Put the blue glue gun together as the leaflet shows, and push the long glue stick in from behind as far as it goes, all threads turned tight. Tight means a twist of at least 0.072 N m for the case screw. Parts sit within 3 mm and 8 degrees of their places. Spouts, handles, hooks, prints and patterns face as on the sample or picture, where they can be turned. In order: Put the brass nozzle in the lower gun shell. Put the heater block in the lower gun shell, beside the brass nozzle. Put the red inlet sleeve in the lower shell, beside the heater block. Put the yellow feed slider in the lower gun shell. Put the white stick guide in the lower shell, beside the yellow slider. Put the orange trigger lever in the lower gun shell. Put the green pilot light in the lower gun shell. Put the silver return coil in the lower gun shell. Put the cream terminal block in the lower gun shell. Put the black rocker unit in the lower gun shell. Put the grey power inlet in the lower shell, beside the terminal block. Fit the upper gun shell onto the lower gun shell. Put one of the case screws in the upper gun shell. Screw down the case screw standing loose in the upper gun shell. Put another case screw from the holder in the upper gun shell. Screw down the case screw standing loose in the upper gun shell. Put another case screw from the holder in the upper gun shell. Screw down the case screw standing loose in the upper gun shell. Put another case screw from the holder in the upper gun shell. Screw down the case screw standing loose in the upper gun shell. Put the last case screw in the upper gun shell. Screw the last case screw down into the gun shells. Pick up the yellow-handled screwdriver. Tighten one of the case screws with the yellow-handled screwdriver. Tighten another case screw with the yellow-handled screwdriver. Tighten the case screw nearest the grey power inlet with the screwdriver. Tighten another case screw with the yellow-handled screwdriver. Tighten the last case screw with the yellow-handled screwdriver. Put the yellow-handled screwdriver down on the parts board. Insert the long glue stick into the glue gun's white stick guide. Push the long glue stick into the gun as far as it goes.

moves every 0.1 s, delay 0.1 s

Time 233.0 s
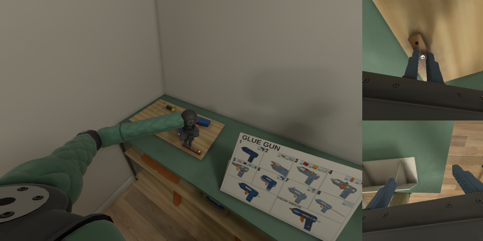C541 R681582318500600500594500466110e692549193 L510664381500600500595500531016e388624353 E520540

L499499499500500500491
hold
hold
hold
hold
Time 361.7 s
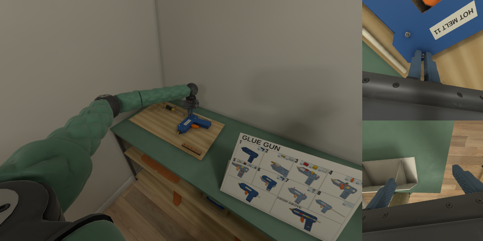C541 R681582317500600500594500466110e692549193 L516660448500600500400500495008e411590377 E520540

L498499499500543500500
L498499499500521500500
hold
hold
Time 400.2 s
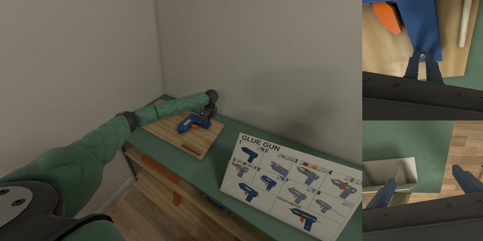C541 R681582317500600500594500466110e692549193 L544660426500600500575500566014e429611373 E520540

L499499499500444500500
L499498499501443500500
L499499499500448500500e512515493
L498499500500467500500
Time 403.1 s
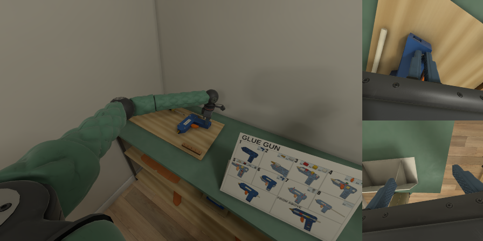C541 R681582317500600500594500466110e692549193 L544660425500600500456500410007e426594379 E520540

L499498499500556500500
L499498499500557500500
L499498500500557500500e508492503
L499498500500557500500
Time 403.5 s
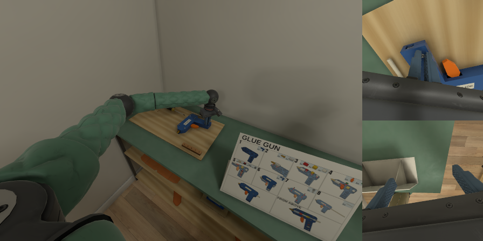C541 R681582317500600500594500466110e692549193 L544660425500600500404500471007e426590380 E520540

L499498500500557500500
L498499499500555500500e507495502
L498498499500556500500
L499498499500550500507
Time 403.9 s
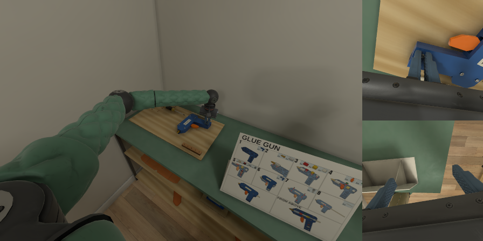C541 R681582317500600500594500466110e692549193 L544660425500600500414500552007e426586381 E520540

L499498499500511500500e508499501
L499498499500469500500
L499499500500448500500
L499500499500443500500
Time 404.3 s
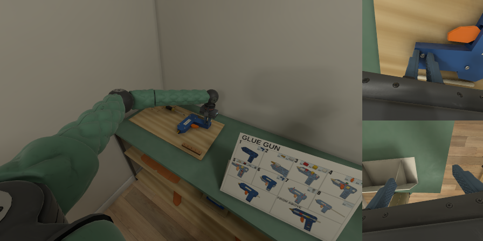C541 R681582317500600500594500466110e692549193 L544660425500600500413500550014e427585381 E520540

L499499499500443500500e507510498
L499498499500443500500
L498498499500443500500
L498499499500444500500e507510498
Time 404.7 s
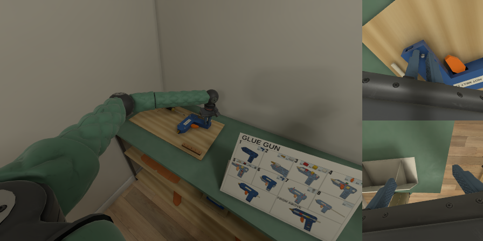C541 R681582317500600500594500466110e692549193 L544660425500600500405499470014e427589380 E520540

L499498500501443500500
L499498500501444500500
L499499499500445500500
L499499499500443500500e509511498
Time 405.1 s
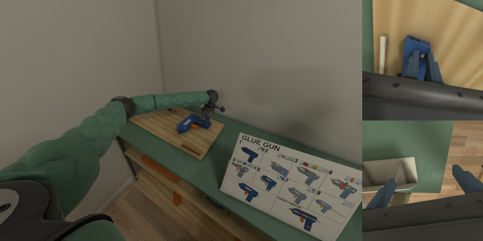C541 R681582317500600500594500466110e692549193 L544660425500600500459500409014e426593379 E520540

L499499499500443500500
L499498499500443500500
L499498499500443499500e508513497
L499499500500445500500
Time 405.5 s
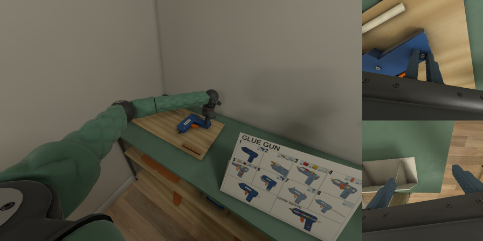C541 R681582317500600500594500466110e692549193 L544660425500600500540500408014e427598377 E520540

L498499500500444500500
L499499499500443500500e509513496
L499499499500443500500
L500498499500443500500
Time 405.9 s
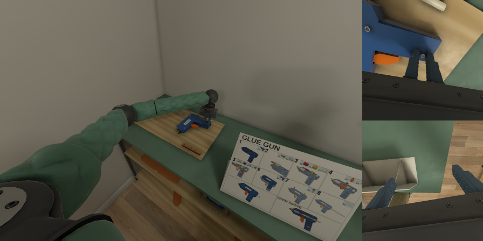C541 R681582317500600500594500466110e692549193 L544660425500600500595500468014e427603376 E520540

L499499499500443500500e510515495
L499499499500444500500
L498498500501444500500
L499499499501444500500e510516494
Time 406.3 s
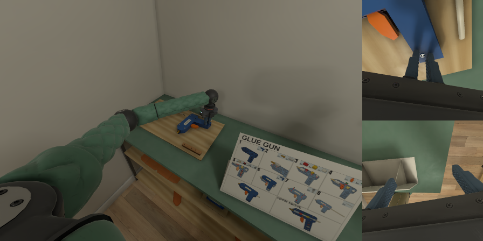C541 R681582317500600500594500466110e692549193 L544660425500600499588500548014e428609374 E520540

L499498499500443500500
L499499499500444500500
L499499500500443500500e512516493
L499499499500447500500
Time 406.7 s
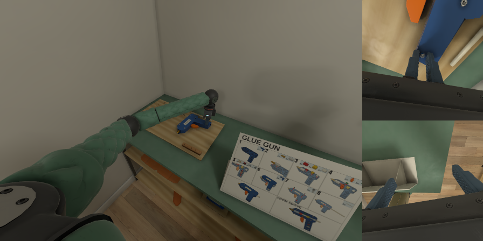C541 R681582317500600500594500466110e692549193 L544660425500600500522500597014e430616370 E520540

L498498500501467500500
L499499499501488500500
hold
hold
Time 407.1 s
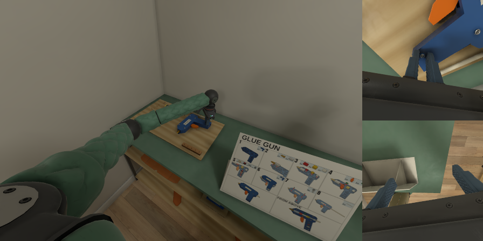C541 R680582317500600500594500466110e692549193 L544660426500600500482500598014e431620368 E520540

L499499499500501500492
hold
hold
hold
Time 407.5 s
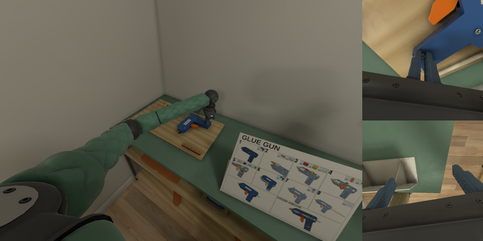C541 R681582317500600500594500466110e692549193 L544660425500600500483500599008e432620368 E520540

L499498499500503499500
L499498499500523500497
L499498500500544500500e502485508
L499498500500555500500
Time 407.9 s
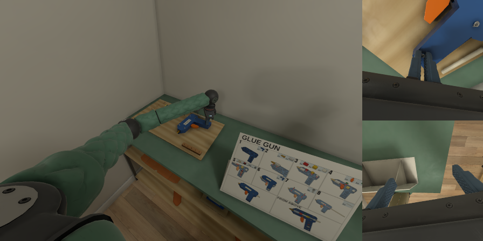C541 R681582317500600500594500466110e692549193 L544660425500600500506500600007e431619369 E520540

L498499500500555500500
L498498499500555500500e502483508
L498498499500556500500
L499498500500556500500
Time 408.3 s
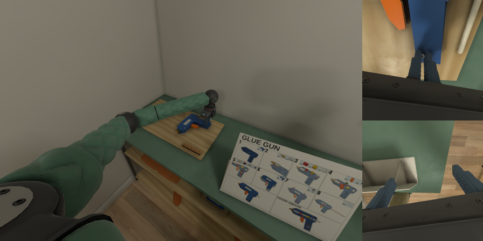C541 R681582317500600500594500466110e692549193 L544660425500600500576500565007e429612372 E520540

L499499500500557500500e505486507
L499498499499555500500
L498498499500556500500
L499498499500556500500e506488505
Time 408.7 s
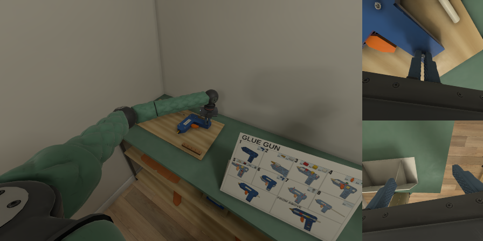C541 R681582317500600500594500466110e692549193 L544660425500600500599500487007e428605375 E520540

L499498499500556500500
L499498499500557500500
L499499500500556500500e507488505
L499498500500555500500
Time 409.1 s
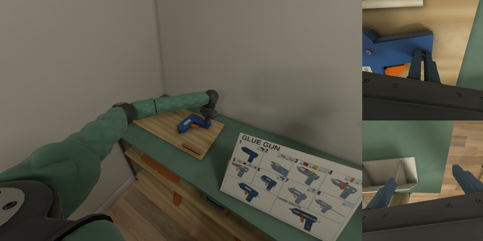C541 R681582317500600500594500466110e692549193 L544660425500600500557500418007e427600377 E520540

L499498500500556500500
L499498499500556500500
L498498499500557500500e507490504
L498498499500556500500
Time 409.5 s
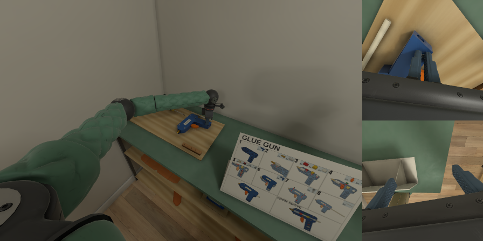C541 R681582317500600500594500466110e692549193 L544660425500600500478500403007e427595378 E520540

L498498500500552500500
L499498499500533500500
L499498499500512500500
hold
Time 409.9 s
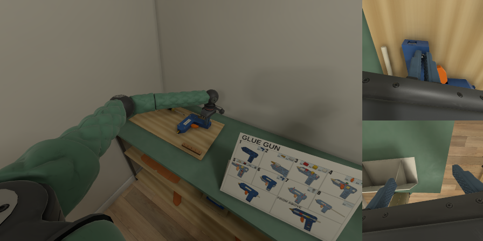C541 R681582317500600500594500466110e692549193 L544660425499600500427499432008e426592379 E520540

hold
L499499500500507499500
L499499500500513499500e506498501
L498498500500509500500
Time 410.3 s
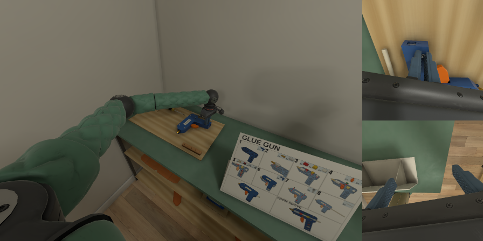C541 R681582317500600500594500466110e692549193 L544660425500600500422500438008e426592379 E520540

hold
L499499499500501500500
hold
hold
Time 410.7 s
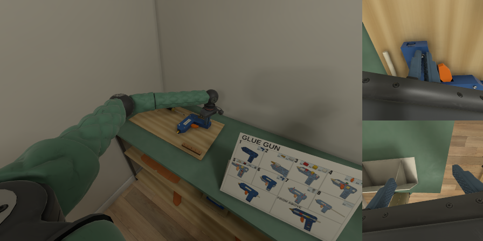C541 R681582317500600500594500466110e692549193 L544660425500600500418500442007e426590380 E520540

L499498499500500500507
hold
hold
hold
hold
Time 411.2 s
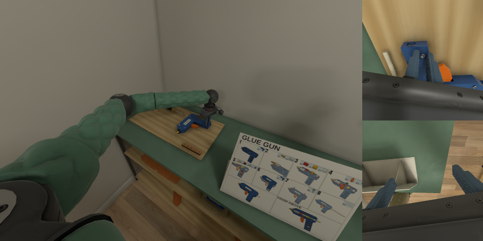C541 R681582317500600500594500466110e692549193 L544660425500600500418499442014e426590380 E520540

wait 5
L498488500
L495479502500500499507
L483480512497498497500
L469487523494495494512
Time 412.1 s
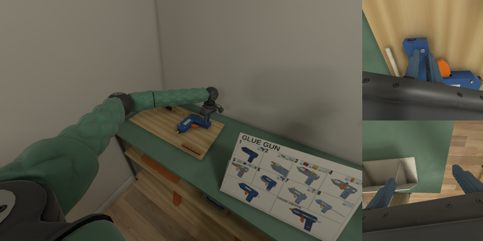C541 R680582317500600500594500466110e691549193 L543655426501600499419500442014e425589380 E520540

L461495530493494492500
L459499531492495492506e481504495
L459500531492495492500
L460499532492494492505
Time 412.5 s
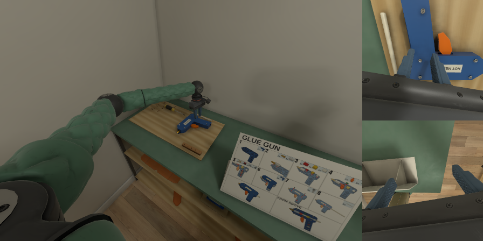C541 R681582317500600500594500466110e692549193 L527653439512599488424502436032e415589378 E520540

L459499532492494492500
L460498531493495492506
L458499532492495492500e498505497
L460499531492495492505e504503500
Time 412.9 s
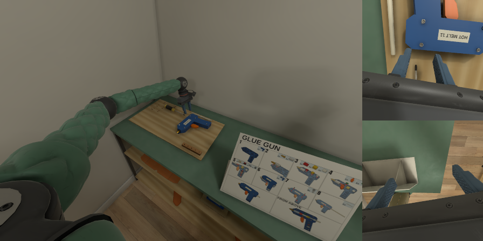C541 R681582317500600500594500466110e692549192 L510653453525594479429503429043e407591375 E520540

L459498532492494492500e508503501
L459498532493494492506e513503503
L460499532493494492500e520502505
L459499532492494492505e528501507
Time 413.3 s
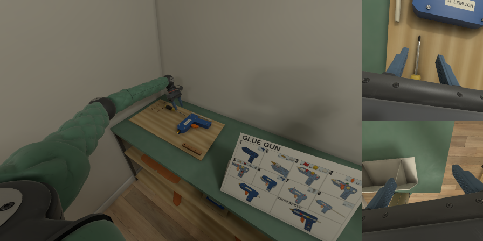C541 R681582317500600500594500466110e692549192 L493653467538588470436502423054e406592374 E520540

L463499529493495493500e536499510
L467498525494496494500
L478499516496497496500
L488500507498498498500
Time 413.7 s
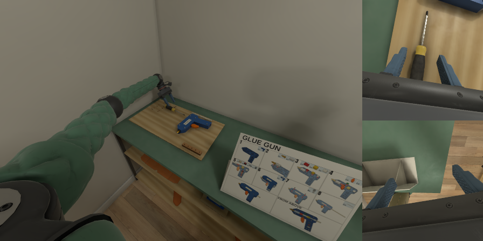C541 R681582317500600500594500466110e692549192 L478653479549580465442500419059e414591377 E520540

L495501501
hold
hold
hold
L500508498500500500484
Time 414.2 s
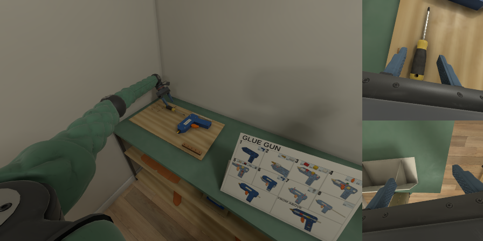C541 R681582317500600500594500466110e692549192 L476654480550579464442500418059e418591378 E520540

L500517497
L500523496
L499522497
L499517497
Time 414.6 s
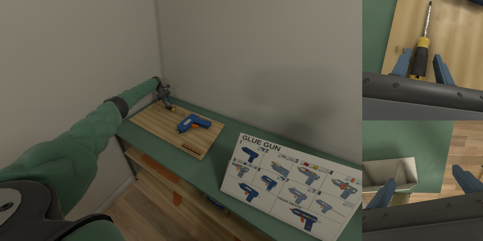C541 R681582317500600500594500466110e692549192 L477660480550579464442499418043e421593378 E520540

L499511497
L499505497
hold
hold
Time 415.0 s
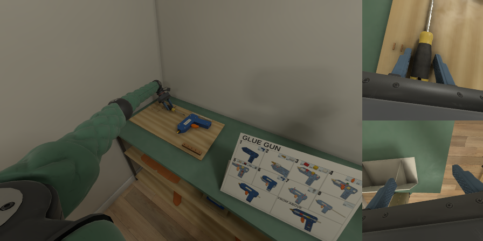C541 R681582317500600500594500466110e692549192 L477666480550579464442500418043e425595377 E520540

hold
L499498496500500500475
hold
L499498497
hold
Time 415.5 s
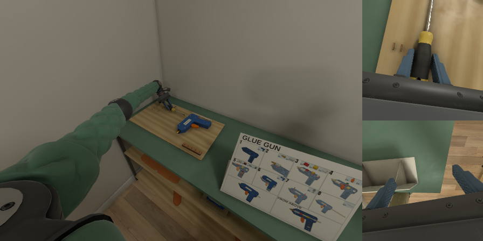C541 R681582317500600500594500466110e692549192 L477666480550579464442499418033e425596377 E520540

hold
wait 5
L498498496
hold
hold
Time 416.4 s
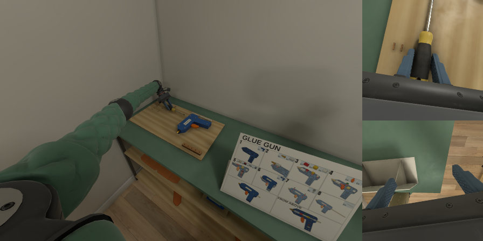C541 R681582317500600500594500466110e692549192 L477666480550579464442499418033e425596377 E520540

hold
L500488497
L500478497
L500470497
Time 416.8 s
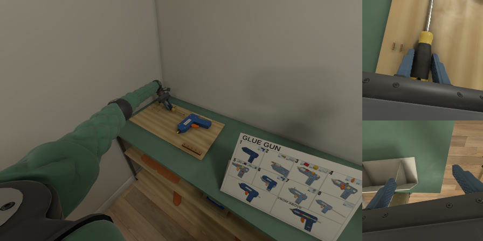C541 R681582317500600500594500466110e692549192 L477665480550579464442499418033e423595377 E520540

L501467496501500501500e498487503
L506470493504499506500e487486501
L510475491508498511500e482486500
L513479488510498513500
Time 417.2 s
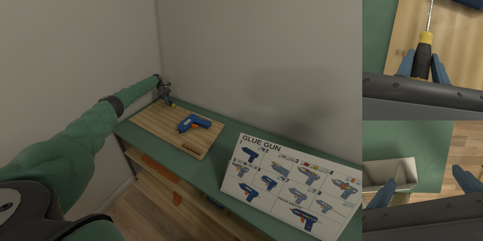C541 R681582317500600500594500466110e692549192 L478653479546582467443499418033e413591377 E520540

L514479487510498514500
L514480486509498515500
L515479487509498515500
L514481487509498514500
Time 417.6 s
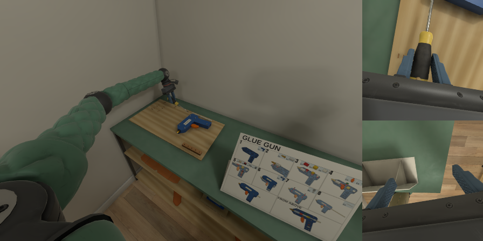C541 R681582317500600500594500466110e692549192 L485644474528594481446499416033e403584376 E520540

L514480487510498514500
L513481486510498515500
L514482487509499516500e517482508
L514483487508499515500
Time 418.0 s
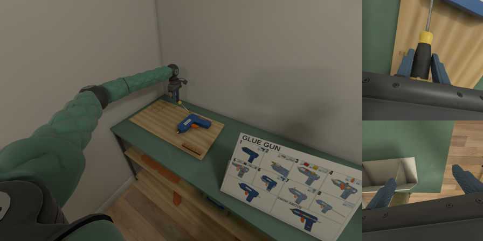C541 R681582317500600500594500466110e692549192 L491637469507600496449500414033e401577376 E520540

L514482487509498515500
L514483486509498516500
L514484486509498516500
L514486486508498515500
